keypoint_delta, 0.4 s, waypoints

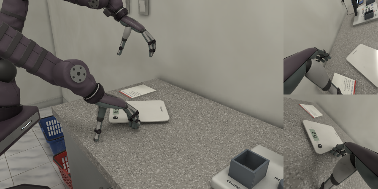R -93 408 638, 7 100 -6, 81 -3 58, 114, tips 15 -25 137, 22 109 140, 4 109 141, -13 110 136, -28 111 118. L -31 219 940, 0 100 0, -99 0 14, 114, tips 15 24 137, 21 -109 141, 4 -109 141, -13 -110 136, -28 -111 118. Camera 1292, 0 40 92, 100 1 0

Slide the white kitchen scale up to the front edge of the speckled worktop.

R504497496501499500500499500t500500500i500502500 L503504495499499495500501499
